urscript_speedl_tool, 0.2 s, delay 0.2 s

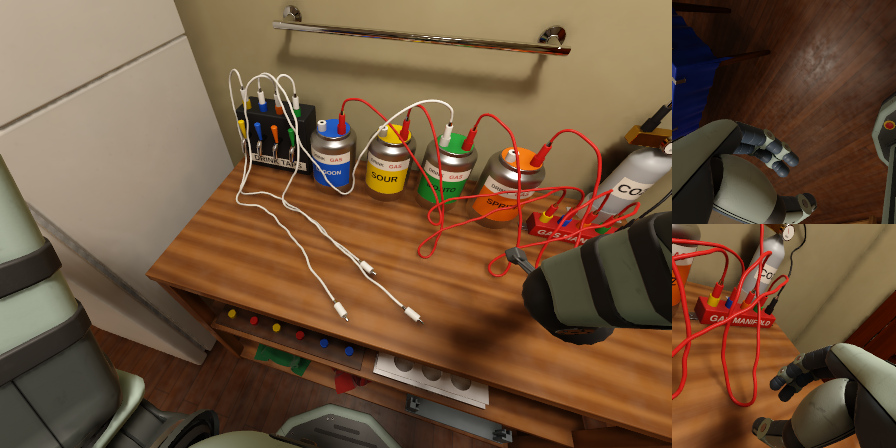R 378 457 220, 10 94 33, 95 -18 23, 26, tips 12 20 104, 20 59 105, 5 58 105, -8 34 55. L -414 329 85, 61 64 -47, 78 -58 23, 26, tips 13 -20 104, 20 -59 105, 5 -59 105, -8 -34 56. Base. Head 13 50. Camera 583, 0 77 64, 100 1 0

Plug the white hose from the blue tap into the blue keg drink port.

speedl(in_tool([0.002, -0.006, -0.003, 0.00, 0.00, 0.00]), a=5) # right
rq_move(174) # right
set_thumb([0.000, 0.000, 0.000]) # right
set_index([0.000, 0.000, 0.000]) # right
set_middle([0.000, 0.000, 0.000]) # right
set_ring([0.000, 0.000, 0.000]) # right
speedl(in_tool([0.000, -0.007, -0.002, 0.00, 0.00, 0.00]), a=5) # left
rq_move(172) # left
set_thumb([0.000, 0.000, 0.000]) # left
set_index([0.000, 0.000, 0.000]) # left
set_middle([0.000, 0.000, 0.000]) # left
set_ring([0.000, 0.000, 0.000]) # left
set_base([-0.105, 0.112, 0.39])
set_head([0.00, 0.00])
